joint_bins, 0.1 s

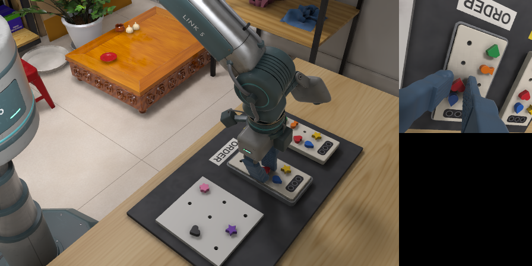R joints -9 67 65 17 45 8, 732 167 47, 5 22 -98, 18 96 22, 19. Torso joints 321. Camera 885 -396 660, -35 64 -68, 88 48 0

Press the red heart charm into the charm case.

128 129 127 128 128 128 37 128
